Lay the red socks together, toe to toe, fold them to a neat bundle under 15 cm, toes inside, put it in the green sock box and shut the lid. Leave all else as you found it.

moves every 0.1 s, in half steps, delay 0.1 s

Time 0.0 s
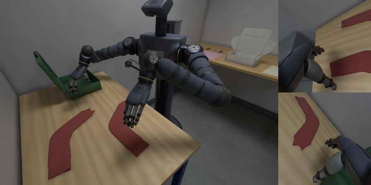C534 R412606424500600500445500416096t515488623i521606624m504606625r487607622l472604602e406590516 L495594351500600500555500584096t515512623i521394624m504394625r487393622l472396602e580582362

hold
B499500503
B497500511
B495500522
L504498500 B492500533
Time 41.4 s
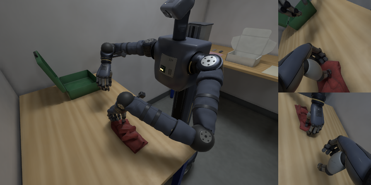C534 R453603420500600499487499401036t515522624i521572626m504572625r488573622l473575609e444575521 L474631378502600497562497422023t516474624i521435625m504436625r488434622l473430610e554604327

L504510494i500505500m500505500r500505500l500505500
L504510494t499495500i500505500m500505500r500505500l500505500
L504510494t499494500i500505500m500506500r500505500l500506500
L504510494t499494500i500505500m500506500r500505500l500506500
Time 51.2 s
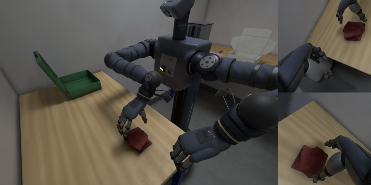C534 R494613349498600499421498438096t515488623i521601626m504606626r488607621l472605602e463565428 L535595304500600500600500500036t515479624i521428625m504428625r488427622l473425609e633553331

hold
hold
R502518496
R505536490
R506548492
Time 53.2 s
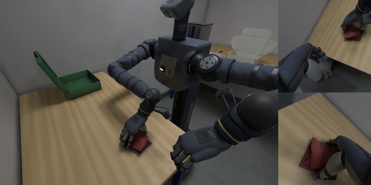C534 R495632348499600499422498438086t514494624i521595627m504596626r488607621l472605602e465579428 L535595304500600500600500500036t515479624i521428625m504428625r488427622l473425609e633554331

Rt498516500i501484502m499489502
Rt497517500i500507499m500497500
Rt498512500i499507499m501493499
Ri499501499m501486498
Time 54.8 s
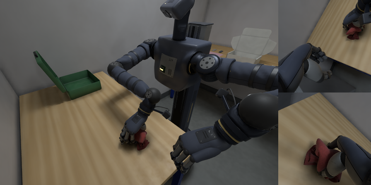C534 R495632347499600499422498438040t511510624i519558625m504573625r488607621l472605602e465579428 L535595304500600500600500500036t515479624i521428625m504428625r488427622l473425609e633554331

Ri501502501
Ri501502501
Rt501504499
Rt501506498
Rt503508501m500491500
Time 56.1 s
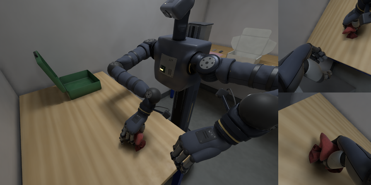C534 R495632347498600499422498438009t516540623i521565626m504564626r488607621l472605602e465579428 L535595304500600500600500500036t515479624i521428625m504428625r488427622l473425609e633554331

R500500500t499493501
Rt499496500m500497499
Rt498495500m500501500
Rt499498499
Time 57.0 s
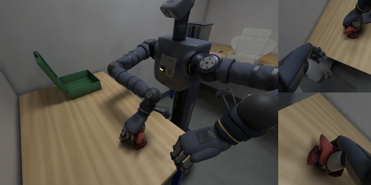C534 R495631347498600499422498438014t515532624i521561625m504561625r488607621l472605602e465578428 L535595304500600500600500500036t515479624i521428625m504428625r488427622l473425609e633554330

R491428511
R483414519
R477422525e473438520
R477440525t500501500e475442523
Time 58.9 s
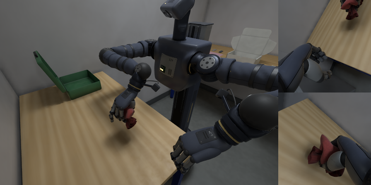C534 R481607363498600498422498438014t515532625i521561625m504561625r488607621l472605602e449561446 L535595304500600500600500500036t515479624i521428625m504428625r488427622l473425609e633554330

R429478580e453496595
R427478580e460494601
R427478580502502500500e468494600
R427480582
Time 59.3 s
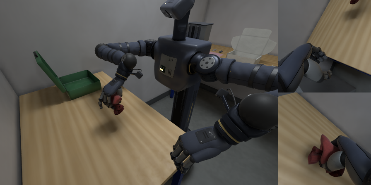C534 R465602381498600498422498438014t515532625i521561625m504561625r488607621l472605602e440561468 L535595304500600500600500500036t515479624i521428625m504428625r488427622l473425609e633554330

R429480582
R429486582
R427492582
R427498582502500498500
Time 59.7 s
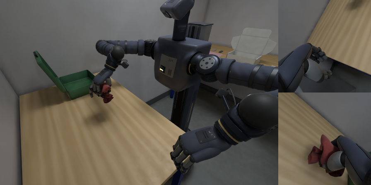C534 R450599399498600499421498438014t515532625i521561625m504561625r488607621l472605602e437561492 L535595304500600500600500500036t515479624i521428625m504428625r488427622l473425609e633554330

R427502582
R427502582
R425502583
R425502583
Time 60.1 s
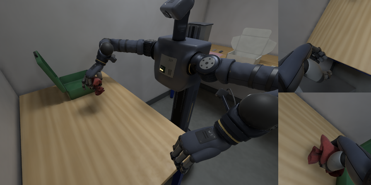C534 R434599416499600499421499438014t515532625i521561625m504561625r488607621l472605602e441563514 L535595304500600500600500500036t515479624i521428625m504428625r488427622l473425609e633554330

R427502582
R427502582
R427502582
R427502582
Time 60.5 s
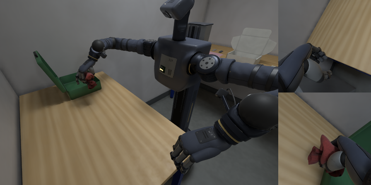C534 R418599434499600499421499438014t515532625i521561625m504561625r488607621l472605602e449565531 L535595304500600500600500500036t515479624i521428625m504428625r488427622l473425609e633554330

R427502582
R429502580
R432502576502500500500
R445502561e515496521
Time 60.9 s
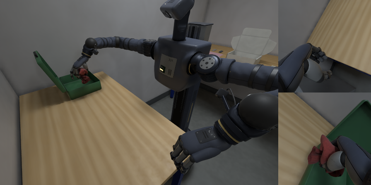C534 R402600452500600500421499438014t515532625i521561625m504561625r488607621l472605602e455566540 L535595304500600500600500500036t515479624i521428625m504428625r488427622l473425609e633554330

R462500542e511494513
R481500523e506498508
Re500500502
R500500500
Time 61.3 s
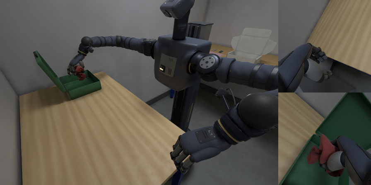C534 R395600460500600500421500438014t515532625i521561625m504561625r488607621l472605602e457565542 L535595304500600500600500500036t515479624i521428625m504428625r488427622l473425609e633554331

hold
hold
R494518506
R489540513
R483558521
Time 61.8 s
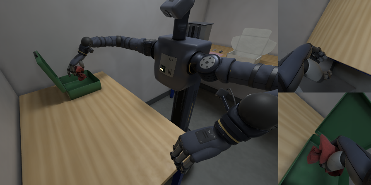C534 R394603461500600500421500438014t515532625i521561625m504561625r488607621l472605602e457566543 L535595304500600500600500500036t515479624i521428625m504428625r488427622l473425609e633553331

R481564525500502500500
R480562527
R477554525498504500500
R478548527
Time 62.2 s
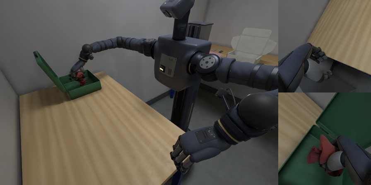C534 R390616466500600500421500439014t515532625i521561625m504561625r488607621l472605602e459568544 L535595304500600500600500500036t515479624i521428625m504428625r488427622l473425609e633553331

R478544531500504500500
R476542531500506500500
R476540529500506500500
R481532525500506500500
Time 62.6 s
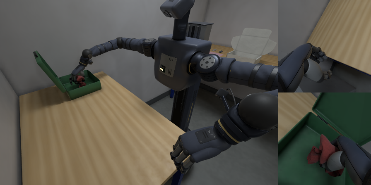C534 R385626472500600500419500442014t515532625i521561625m504561625r488607621l472605602e459569545 L535595304500600500600500500036t515479624i521428625m504428625r488427622l473425609e633553331

R487524519
R493512510
R498504502
hold
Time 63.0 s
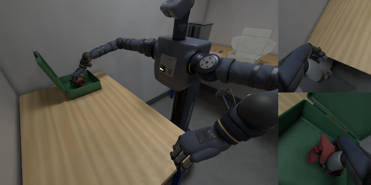C534 R382630476500600500417500444014t515532625i521561625m504561625r488607621l472605602e459570545 L535595304500600500600500500036t515479624i521428625m504428625r488427622l473425609e633553331

hold
R500498500t500490499i499511500m500510500r500466501l500471508
Rt500479499i499522499m501521500r500475500l500478507
R500496500t501469498i499529499m501529499r500490499l501493503
Rt501468498i500525500m500525500r500515499l501510498
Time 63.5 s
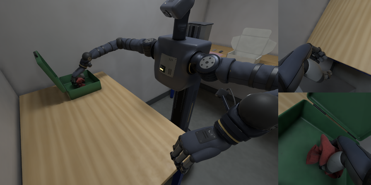C534 R382630476500600500417500444045t515517624i521577625m504577625r487581622l472583609e459570545 L535595304500600500600500500036t515479624i521428625m504428625r488427622l473425609e633553331

R500496500t500476499i500519501m500522500r500522500l501515495
Rt500486499i501515499m500515500l500514493
R500498500t500495500m500509500r500509499l499512494
R500494500r500504499
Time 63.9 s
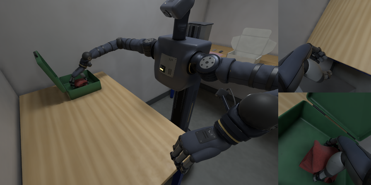C534 R382629476500600500417500444096t515488623i521604625m504604625r487604622l473599605e459570545 L535595304500600500600500500036t515479624i521428625m504428625r488427622l473425609e633553331

R500478500
R502462500
R502448500
R504436496
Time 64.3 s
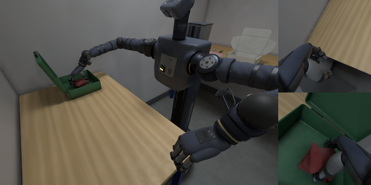C534 R383624476500600500417500444096t515487623i521606624m504606625r487606621l473602604e460568545 L535595304500600500600500500036t515479624i521428625m504428625r488427622l473425609e633553331

R506430492500498500500
R509426487500496500500
R513428485502496500500
R515436483502496500500
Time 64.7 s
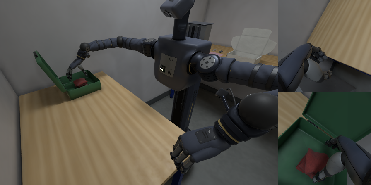C534 R384608474500600500418500442096t515487623i521606624m504606625r487606621l473602604e459567545 L535595304500600500600500500036t515479624i521428625m504428625r488427622l473425609e633553331

R509460487
hold
hold
hold
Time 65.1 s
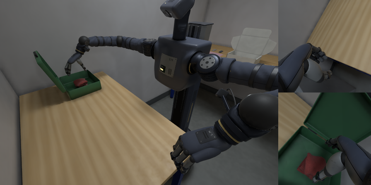C534 R386601472500600500419500441096t515487623i521606624m504606625r487606621l473602604e459566544 L535595304500600500600500500036t515479624i521428625m504428625r488427622l473425609e633553331

hold
hold
R489478491496500506500t500509502i500496501m500496500r500495500l500496502
R477454481491500513500t500517502i500488501m500488500r500487500l500489505e492488492 Le498500500
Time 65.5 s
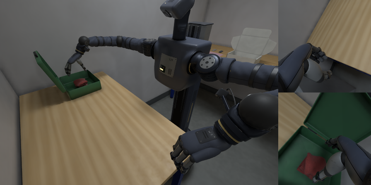C534 R385600471498600499419498441096t515489623i521605625m504605625r487605621l473600604e458566544 L535595304500600500600500500036t515479624i521428625m504428625r488427622l473425609e633553331

R466432472487502517500i500487501m500488500r500487500l500489505
R462418466485502521500t499510500i500488500m500488500r500487500l500488502
R458414462485502521500t499509499i500489500m500488500r500487500l500488501
R456412463483502523500t500510500i500489500m500488500r500487500l500494500
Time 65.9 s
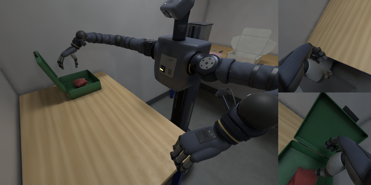C534 R376583464484598489420481443066t515507625i521587626m504589625r487587621l473582610e455563540 L535595304500600500600500500036t515479624i521428625m504428625r488427622l473425609e633553331

R458414462483502523500t500510500i500489500m500488500r500495500l499497500
R458414462483502523500t500504500i500498500m500499500r500497500l500501500
R458412462485502523500t501516498i500492499m500497499r500497500l500498500
R458416462485502523500t500502500i500498500m500497500
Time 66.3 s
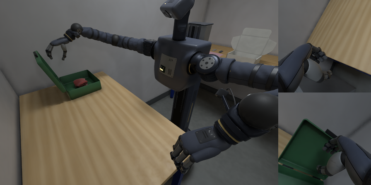C534 R366564455468592478424462448046t515518624i521578625m504581625r487579621l473580610e450561532 L535595304500600500600500500036t515479624i521428625m504428625r488427622l473425609e633553331

R456426461485502521500t501510498i500492499m500494499
R454446461489502517500t500495500i500501500m500498500r500499500
R448476459493502512500
R447506457
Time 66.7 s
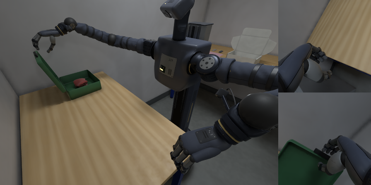C534 R355552446457586471429448452041t515520624i521575625m504576625r487577621l473579610e445558522 L535595304500600500600500500036t515479624i521428625m504428625r488427622l473425609e633553331

R458530466498500502500
R475538481e491504482
R492540494
R502536504
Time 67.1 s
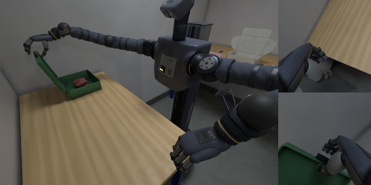C534 R349559441457585471429448453043t515518624i521576625m504577625r487577621l473579610e442560517 L535595304500600500600500500036t515479624i521428625m504428625r488427622l473425609e633553331

R517522513498500502500
R529502524498500504500
R542490534496500506500
R550486541494500506500
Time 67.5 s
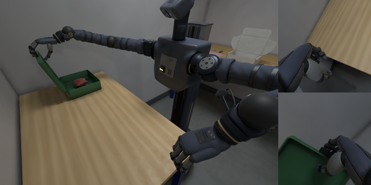C534 R355561445454583469431445454043t515518624i521576625m504577625r487578621l473579610e446562526 L535595304500600500600500500036t515479624i521428625m504428625r488427622l473425609e633554331

R557490547494500508500
R559494547494500508500l500500499
R561498549492500508500r500498500
R561504549492500508500
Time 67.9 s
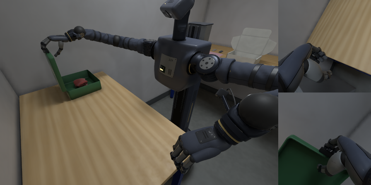C534 R367559455448578466435438457043t515518624i521576625m504577625r487578622l473579609e456564541 L535595304500600500600500500036t515479624i521428625m504428625r488427622l473425609e633554331

R561510549492500508500
R559512549494498508500l500500501
R557514553494498508500
R558518559492500508500
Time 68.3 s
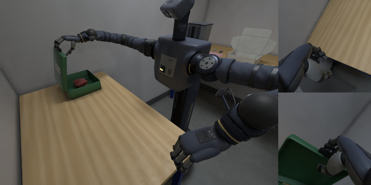C534 R380562466443573462440431459043t515518624i521576625m504577625r487576622l473579609e471564555 L535595304500600500600500500036t515479624i521428625m504428625r488427622l473425609e633554331

R561526557494500508500r500501500
R563536552496500506500e587500547
R559546547494500506500e580512539
R552558541494500506500e576530530 Le500496500
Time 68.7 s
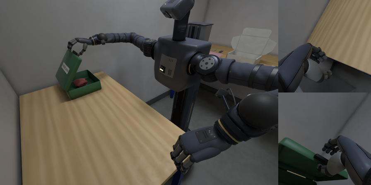C534 R393569478438567459444426463044t515517624i521576625m504577625r487577622l473579610e490564565 L535595304500600500600500500036t515479624i521428625m504428625r488427622l473425609e633554330

R544568537496498506500e567554520 Le500496500
R540576534496498506500e565578512
R534576528496500504500e558588503
R529576522496500504500e556588495
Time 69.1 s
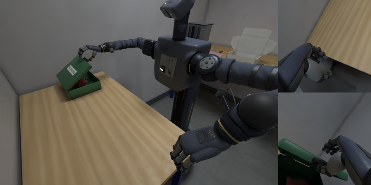C534 R402584485435563457448422465045t516516624i521576625m504577625r487577622l473579610e504580568 L535595304500600500600500500036t515479624i521428625m504428625r488427622l473425609e633554331

R523570515496500504500t499501500e545578487
R517564511498500504500t499502501e537562486
R513554509498498502500e529548486
R508548508498498502500e523538487
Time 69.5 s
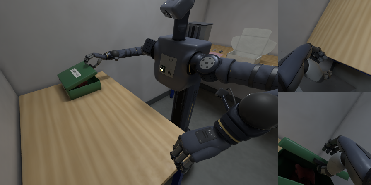C534 R406598488433560455450420467045t515516625i521576625m504577625r487577622l473579610e513595565 L535595304500600500600500500036t515479624i521428625m504428625r488427622l473425609e633554331

R506542504498500502500t500503500e517530489
R504536504e516524491
R502532504498500502500e512520491
R502526502
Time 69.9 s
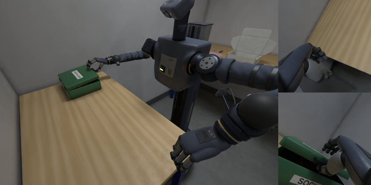C534 R407606489432558455452418468045t514516625i521576625m504577625r487577622l473579610e517601563 L535595304500600500600500500036t515479624i521428625m504428625r488427622l473425609e633553331

R502518500t501503499
R500510500
R500506500
R500504500
